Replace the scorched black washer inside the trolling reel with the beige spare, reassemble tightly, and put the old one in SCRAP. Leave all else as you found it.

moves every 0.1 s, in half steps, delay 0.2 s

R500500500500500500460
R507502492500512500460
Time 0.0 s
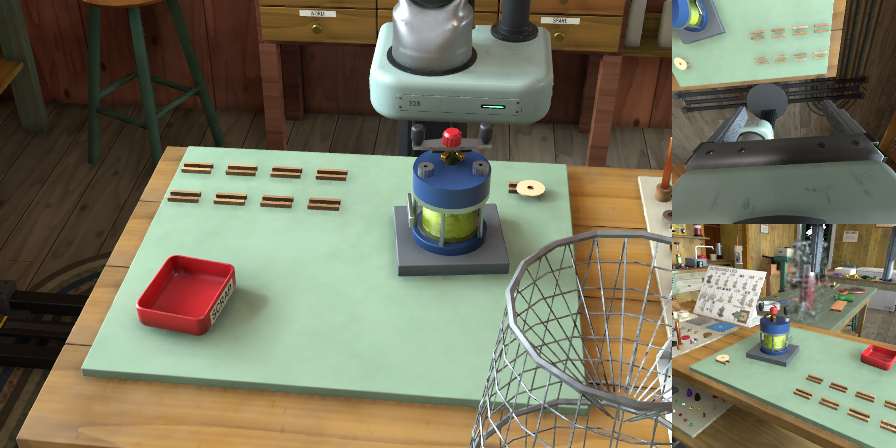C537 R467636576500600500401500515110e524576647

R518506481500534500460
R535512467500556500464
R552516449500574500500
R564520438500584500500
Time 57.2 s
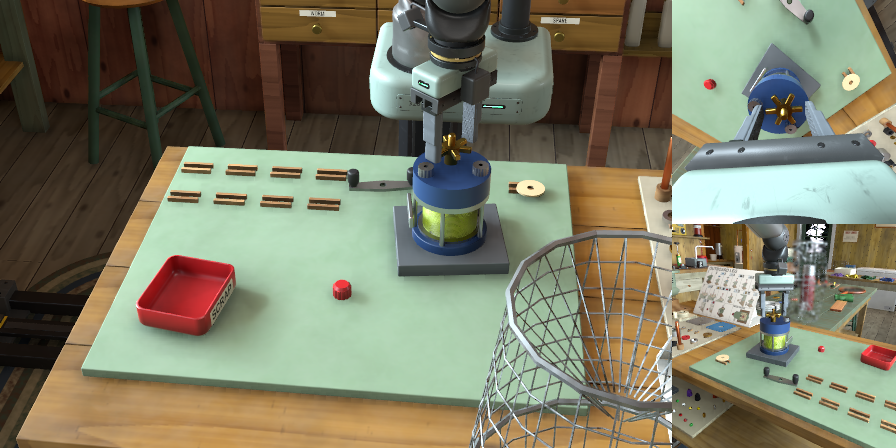C537 R525678522500600500575500567060e536590607

R500500500500500500490
R500500500500476500490
R500500500500432500490
R500500500500404500500
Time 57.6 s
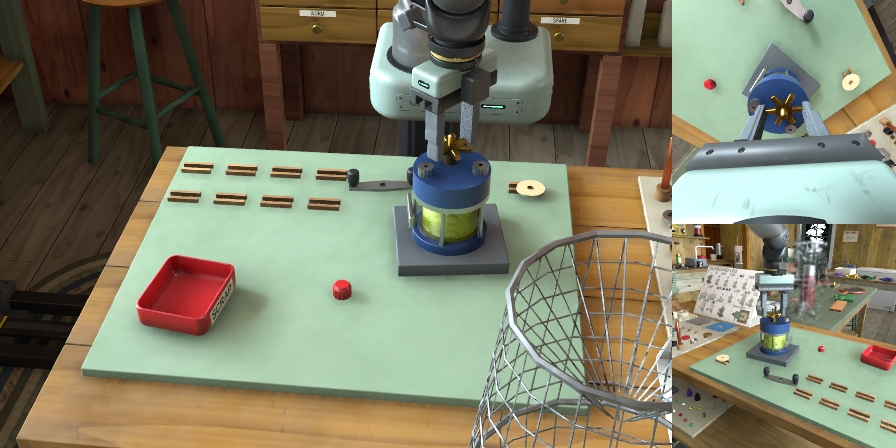C537 R525678522500600500573500568052e536590607

R500500500500396500500
R500500500500394500500
R500500500500394500500
R500500500500396500500
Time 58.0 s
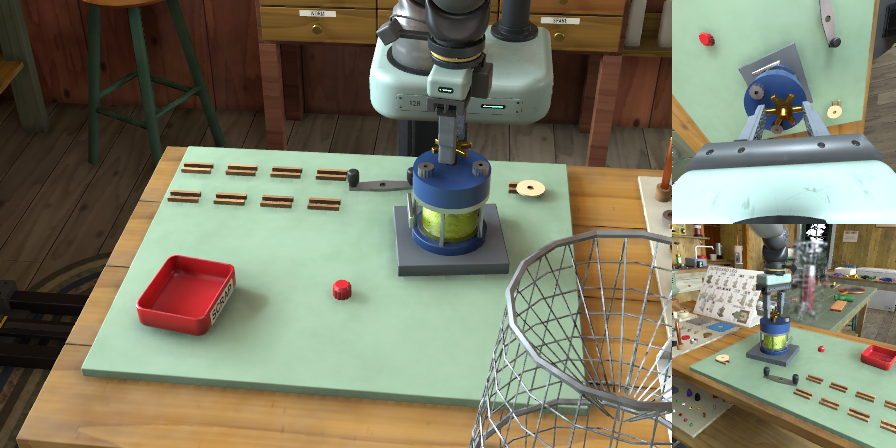C537 R525677522500600500511500599052e532589607

R500500500500396500500
R500500500500394500500
R500500500500394500500
R500500500500394500500
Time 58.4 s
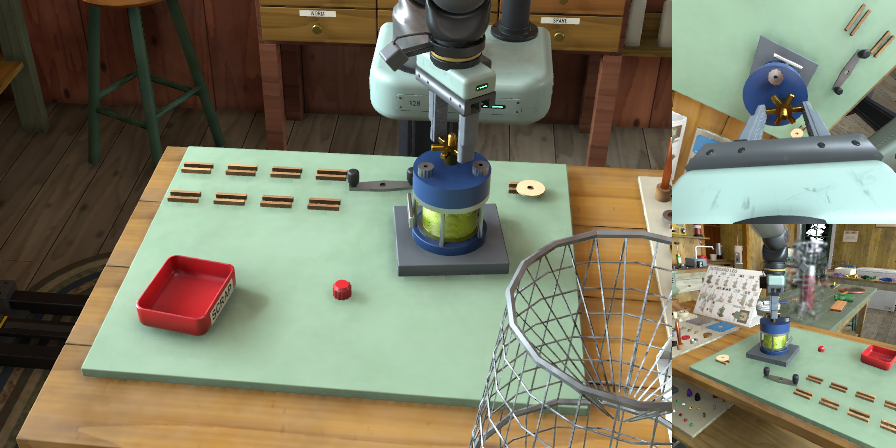C537 R525677522500600500444500583052e529589607

R500500500500394500500
R500500500500394500500
R500500500500396500500
R500500500500396500500
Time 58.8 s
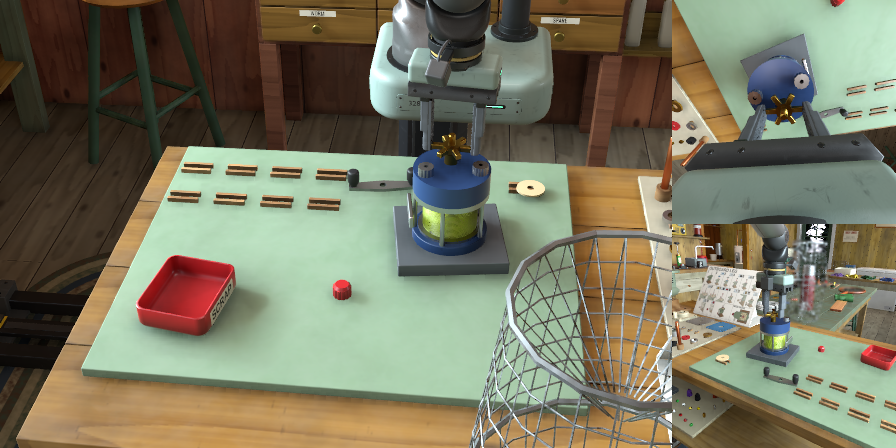C537 R525677522500600500400500506052e524589607

R500500500500394500500
R500500500500394500500
R500500500500394500500e473504500
R500500500500394500500
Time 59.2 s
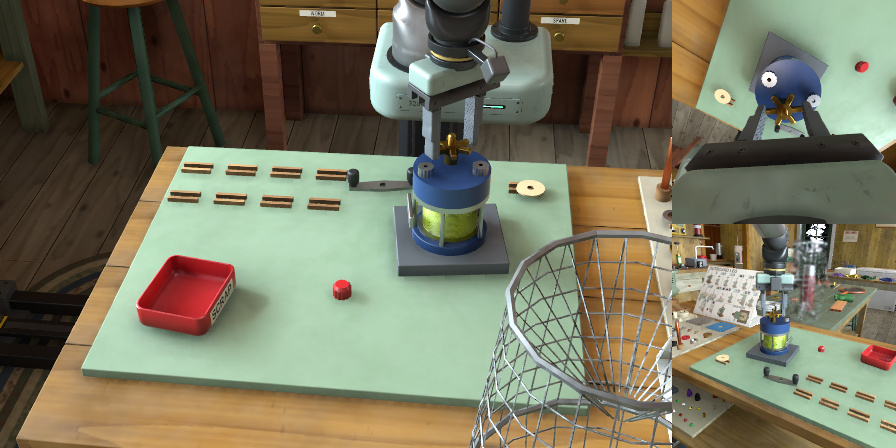C537 R525677522500600500420500441052e521590607

R500500500500396500500
R500500500500396500500
R500500500500394500500
R500500500500394500500
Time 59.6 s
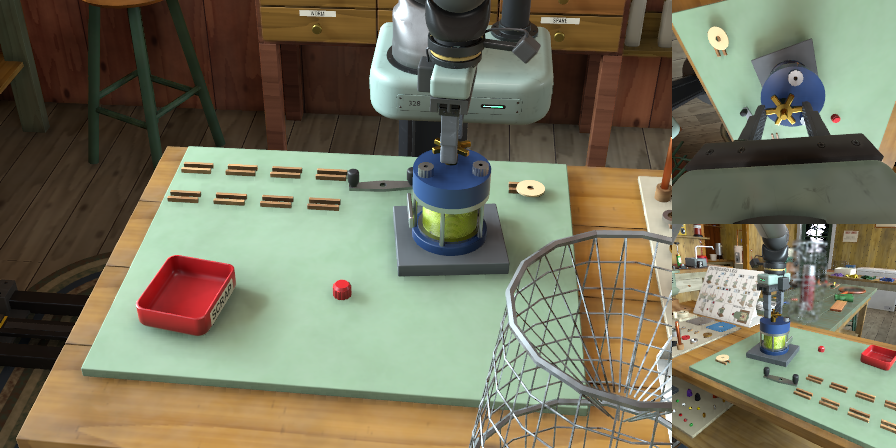C537 R525677522500600500487500401052e515591607

R500500500500394500500
R500500500500396500500
R500500500500396500500
R500500500500418500500
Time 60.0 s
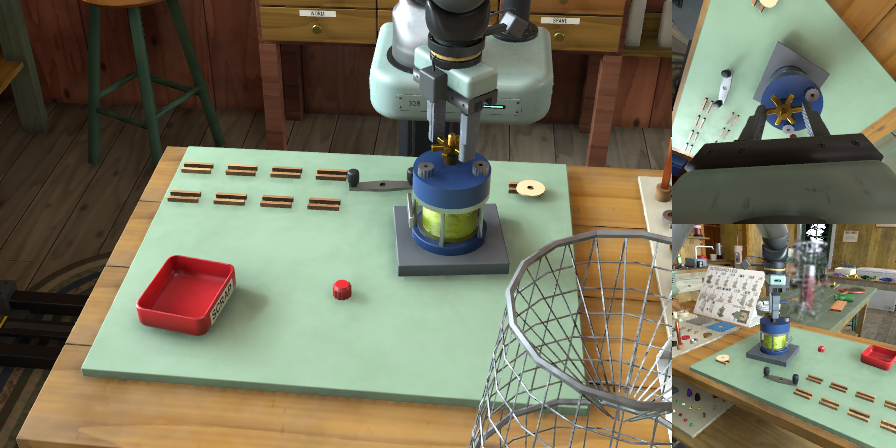C537 R525677522500600500563500422052e510592607

R500500500500460500500
hold
hold
R500500500500500500510
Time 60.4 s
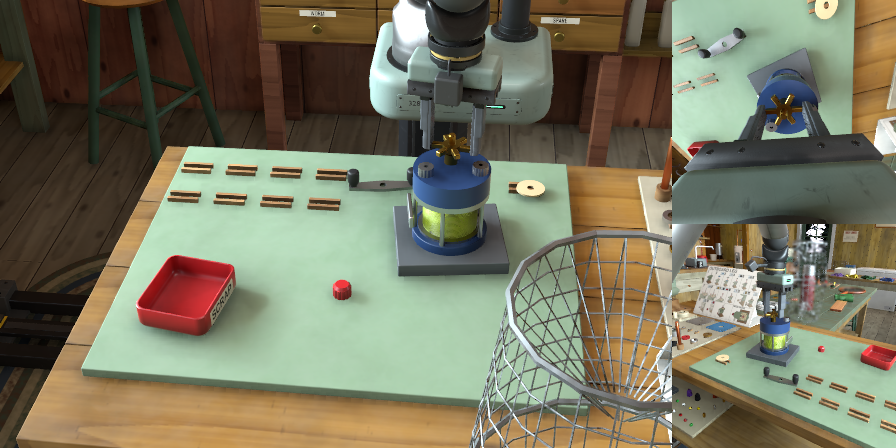C537 R525677522500600500595500469052e506593607

R500500500500500500508
hold
hold
R500500500500510500500
